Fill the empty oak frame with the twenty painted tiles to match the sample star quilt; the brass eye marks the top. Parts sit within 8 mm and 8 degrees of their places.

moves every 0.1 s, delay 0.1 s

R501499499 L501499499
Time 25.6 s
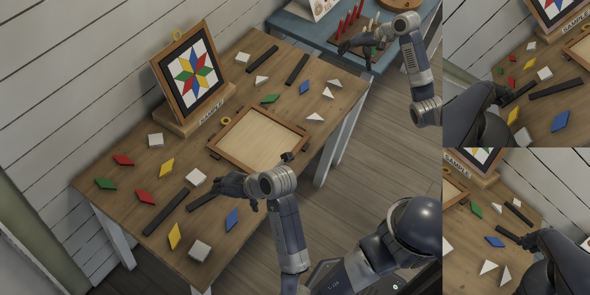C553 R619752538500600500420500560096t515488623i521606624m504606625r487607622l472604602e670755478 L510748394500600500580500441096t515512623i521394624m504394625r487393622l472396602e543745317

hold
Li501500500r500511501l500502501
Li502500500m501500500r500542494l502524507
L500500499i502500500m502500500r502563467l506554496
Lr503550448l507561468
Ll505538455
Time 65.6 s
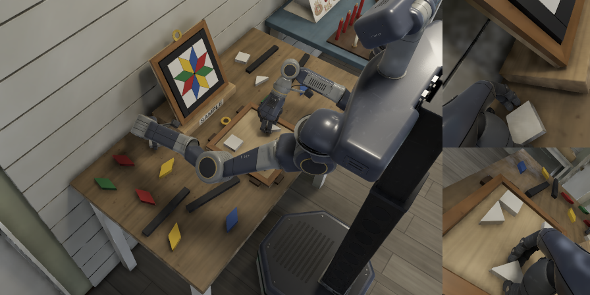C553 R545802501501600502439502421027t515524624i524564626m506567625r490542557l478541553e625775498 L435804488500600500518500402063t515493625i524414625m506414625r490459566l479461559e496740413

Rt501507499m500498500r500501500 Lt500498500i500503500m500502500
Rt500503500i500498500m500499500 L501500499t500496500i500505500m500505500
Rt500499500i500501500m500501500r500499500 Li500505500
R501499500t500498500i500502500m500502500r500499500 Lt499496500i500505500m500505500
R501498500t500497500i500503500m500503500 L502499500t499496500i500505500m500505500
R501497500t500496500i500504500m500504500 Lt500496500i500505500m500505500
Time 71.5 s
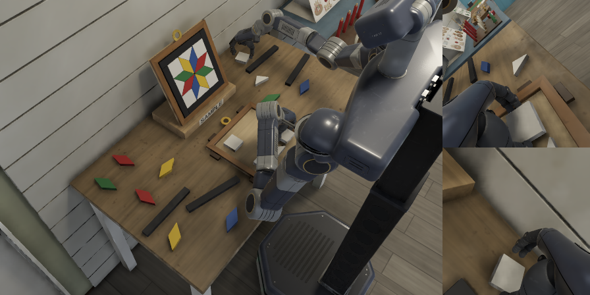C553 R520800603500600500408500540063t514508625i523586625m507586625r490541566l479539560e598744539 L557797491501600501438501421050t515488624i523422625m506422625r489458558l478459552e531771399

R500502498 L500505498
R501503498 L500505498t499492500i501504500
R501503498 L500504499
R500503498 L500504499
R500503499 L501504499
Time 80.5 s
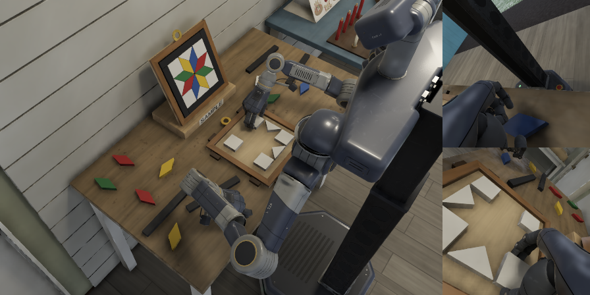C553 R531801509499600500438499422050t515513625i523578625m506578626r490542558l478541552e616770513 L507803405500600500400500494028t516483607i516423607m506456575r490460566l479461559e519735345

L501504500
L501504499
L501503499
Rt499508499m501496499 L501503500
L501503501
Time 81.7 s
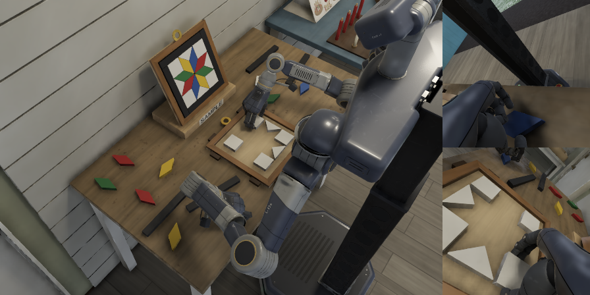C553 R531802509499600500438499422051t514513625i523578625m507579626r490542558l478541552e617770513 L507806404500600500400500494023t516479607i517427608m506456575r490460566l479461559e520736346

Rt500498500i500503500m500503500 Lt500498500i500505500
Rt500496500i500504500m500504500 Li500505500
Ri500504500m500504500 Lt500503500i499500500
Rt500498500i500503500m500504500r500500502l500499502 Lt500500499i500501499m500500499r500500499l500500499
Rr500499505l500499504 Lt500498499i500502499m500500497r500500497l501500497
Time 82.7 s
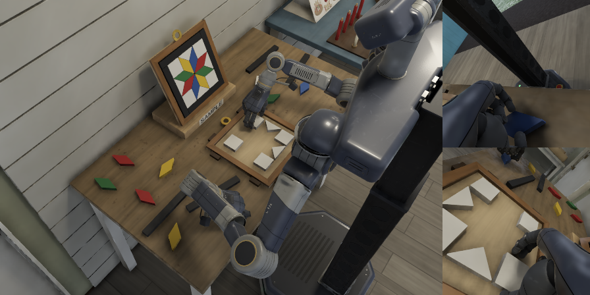C553 R532799509499600500438499421060t514509625i523584625m506585626r490541563l478540557e617769513 L508802405500600500400500493020t517478607i517430608m506456570r491460562l479461555e520735345

R528485504500493500500r500500502e511500501 L514480527500491500500e494501505
R539490505500490499500r500499502l501499502 L519485537500487499500m500500497r499499498l500499498
R548495506500487499500 L523492546500484499500
R554498507500486499500l501499501 L526498552500482500500
R556500508500485499500e524504486 L527500554500481501500m500499498r500499499l500499499
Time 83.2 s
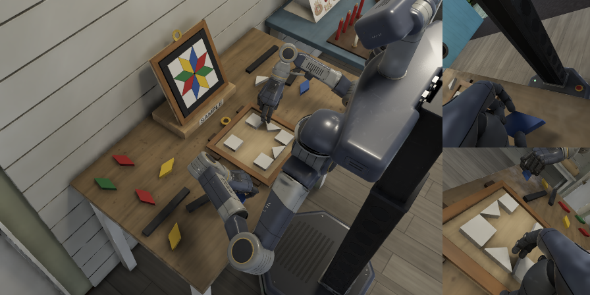C553 R551793512499600500453500412060t514509625i523584625m506585626r490540566l479539560e626772508 L517795424501600500404500471020t517478607i517430608m506456566r490459559l479460553e517741351

R556502508500485499500e528500493 L527499553500481500500
R553504507500486499500e534495501 L525500550500482500500
R549506506500487499500e540489509 L524501549501482500500
R545508506500488498500e540486510 L525503550501482500500
R540509505499489498500e534486506 L526505551501482501500
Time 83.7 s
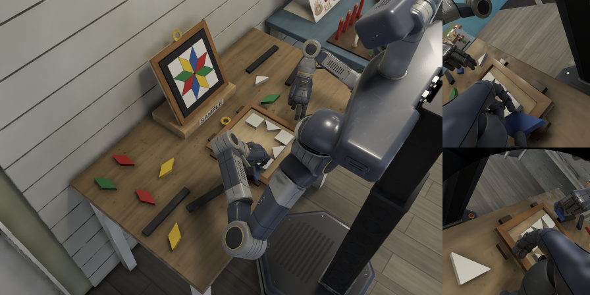C553 R581795517499600501480501402060t514509625i523584625m506585626r490540566l479539560e645769508 L532795456501600499422500437020t517478607i517430608m506455564r490458558l478459552e514752367

R529507503499492499500e525489504 L523506546501483501500
R518505501500496499500e516492503 L519506538501486500500
R509503500500498499500e508496503 L513505526501491500500
L507504515501494501500
L502503506
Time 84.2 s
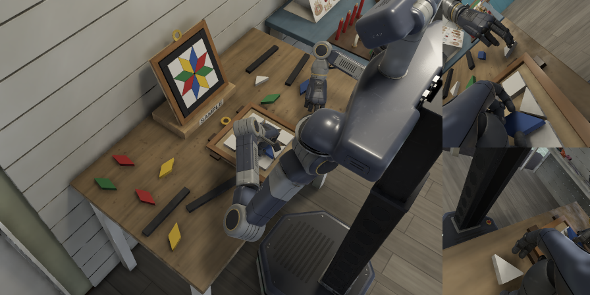C553 R590798518500600500488500401060t514509625i523584625m506585626r490540566l479539560e653765509 L540798474501600499437500422020t517478607i517430608m506455564r490458558l478459552e515760381

L501501501
hold
hold
hold
hold
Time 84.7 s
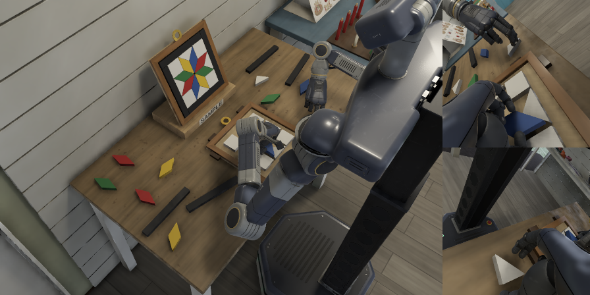C553 R590798518500600500488500401060t514509625i523584625m506585626r490540566l479539560e653765509 L541799475501600500439500421020t517478607i517430608m506455564r490458558l478459552e516760381

hold
L499500498
hold
hold
hold
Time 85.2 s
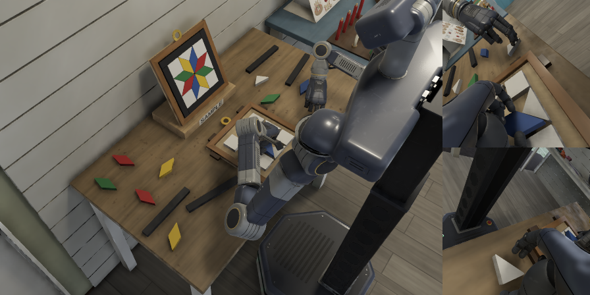C553 R590798518500600500488500401060t514509625i523584625m506585626r490540566l479539560e653765509 L540799475501600500438500421020t517478607i517430608m506455564r490458558l478459552e516760380

R500500499t501504500i500495500m500495500 L500500499499500498500
R500502499e503497503 L499501500497499493500
R500503499i500495500m500494500e505494505 L499502500496499492500
R500504499t500504500i500497500e506494506 L500503499
R500504498t500501500i500499500m500499499e505495506 L501503499
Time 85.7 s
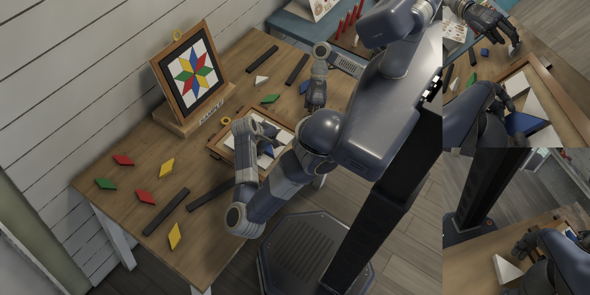C553 R590799518500600500488500401051t515513625i523579625m506579626r490540566l479539560e654763511 L540800475509600496439502421020t517478607i517430608m506455564r490458558l478459552e516760382

R500504499t500505499i500497500m500497499r500500498l500500499e505496505 L501502499
R500504499t500502500i500499500m500499500r499500500l500500501e505495505 L501503498
R501504499t500504500i500498500m500498500r500500499l500500499e505495505 L500504498
R501504499t500499500i500501500m500501500r500500501l500500501e505495505 L500504498
R500504499t500499500e504495506 L500505498
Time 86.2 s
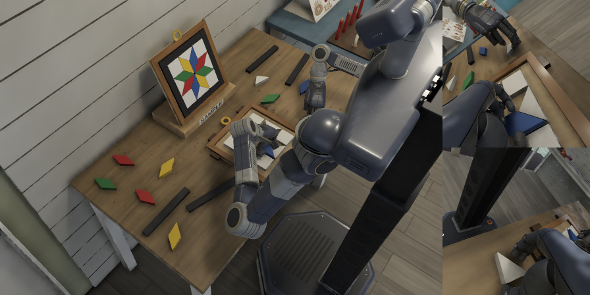C553 R590802517500600500488500401043t515518625i523576625m506576625r490540566l479539559e657761514 L540802474509600496439502421020t517478607i517430608m506455564r490458558l478459552e516761381

R500504499e504495506 L501504498
R501504499e504495506
R501503499e503496504 Lt500498499i501506497r500499499
Re501498502
hold
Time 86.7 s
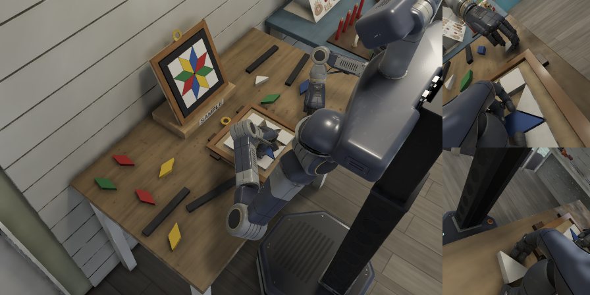C553 R590804517500600500488500401046t515517624i523577625m506578625r490540566l479539560e659758516 L540803474509600496439502421020t517478607i517430608m506455564r490458557l478459552e517761381

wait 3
R500499499
hold
hold
R500500499t500504500i500496500m500496500e501497503 L500499499t499498499i500504498
Rt500505500i500495500m500495500e503495505 L500498499t500499500i500501500
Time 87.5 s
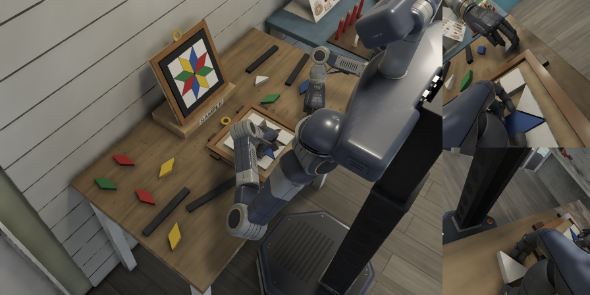C553 R590804517500600500488500401044t515517624i523577625m506577625r490540566l479539560e659758517 L540803474509600496439502421021t517478607i517430608m506455564r490458557l478459552e517761381

Rt500505500i500495500m500495500 Lt500501500i500499500
Rt500504500i500495500m500495500 Lt500503500i500498500
Rt500504500i500495500m500495500 L500498499t500504500i500496500
Rt500499500i500498500m500495500 L500497499t499504500i499494500m500501504r500500502l500501503
Rt500504499m500499499r500500499l500500499 L501496499m500501507r500503504
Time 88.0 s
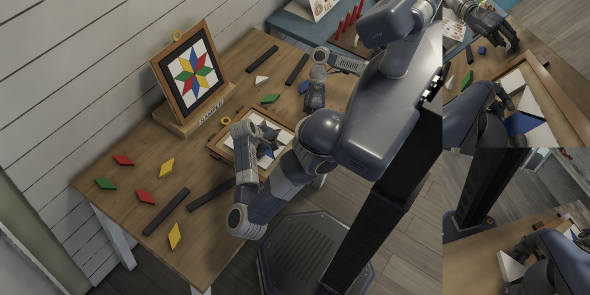C553 R590804517500600500488500401034t515521625i524570626m506570626r490540566l479539560e659757517 L540802474509600496439502421026t517482607i517426608m506455565r490458558l478459552e517761381

Rt500509498i500497499m500499499r500500497l500500497 L500495499m500501507r500502506
Rl501500497 L494493499500498500500m500500505l501502503
Ri500496499m500497499r500500497 L487492497500495501500m500500503r500500504l501502503
R500495499t501507499m500496499r500500497l501501497e502496505 L476492494500489501500m500500502l501501503
R500489498r500500497e504492509 L463494492499484502500r500500502
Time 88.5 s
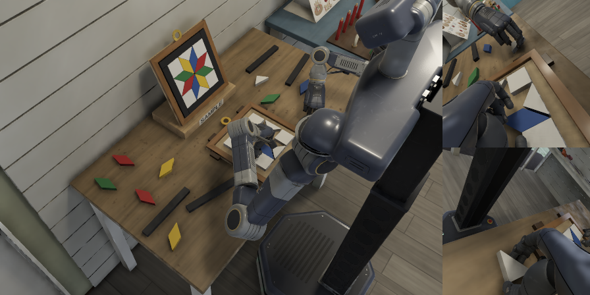C553 R590803517500600500488500401033t515522624i524570625m506571625r490540562l479539556e660756518 L534798473508600496447501415028t516483607i516423608m506456573r490460565l479462557e517760378

R497482496500501500500r500500497l500500498e503489514 L452496491499480502500m500500501l500500501
R491479493500502500500r500501497l500500498e500488517 L444498490499476502500l500500501
R481480486500504500500e491495514 L441500489499475503500
R472483480500507500500e482505509 L441500489499475503500l500499501
R464490475500508500500r499501499l500501499e475512506 L440500488499475503500
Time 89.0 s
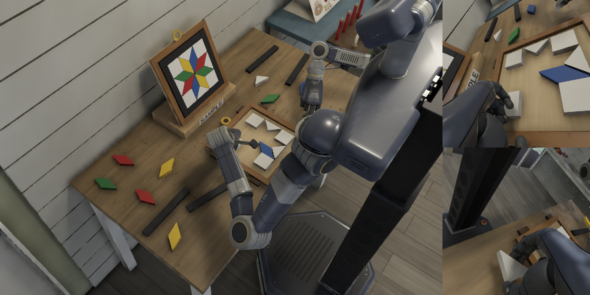C553 R582793512500600500481500402033t515522624i524570625m506570625r490541559l479540553e656753525 L504798467506600497488498401028t516483607i516423608m506456574r490460566l479462559e519758371

R457497471500509501500e469514504 L440500488500474503500
R455499469500510501500 L441500489500474503500
R455499469500511501500 L441501489500475502500
R455500469500511501500e462515495 L442503489500475502500e491496505
R456500469500510501500 L443505490500475503500e490496506
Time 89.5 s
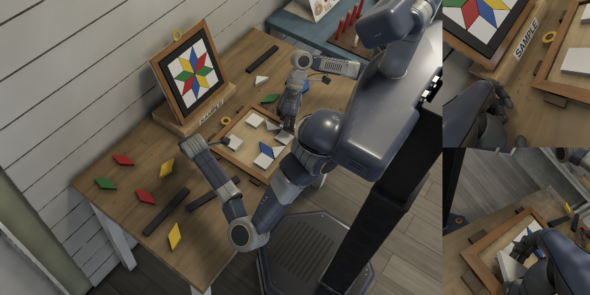C553 R557792495500600500463500407033t515522624i524570625m506570625r490541558l478541553e636761526 L470799461503600499537498407028t516483607i516423608m506456574r490460566l479461559e517757371

R456500469501510501500 L449507491500478503500e491497508
R455501470501511501500 L459508493501482502500e492498509
R455503470500511501500 L472506495501488502500
R457505471500510501500 L484504497500493502500
R462506474500509501500 L494502499
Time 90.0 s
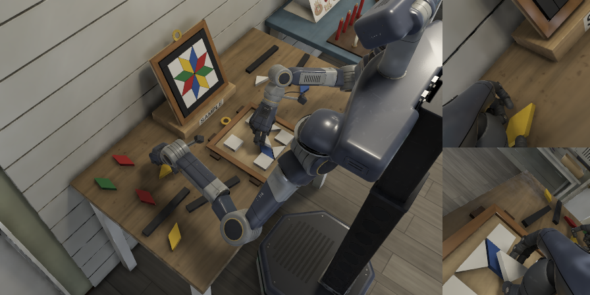C553 R532794478501600500446501416033t515522624i524570625m506570625r490542558l478541553e613762525 L450802457501600500563500422028t516483607i516423608m506456574r490460566l479461559e513756375

R468506479500508502500 L500499500500499501500
R478505486500505502500
R488504493501503501500
R495502498
R499500500500501501500
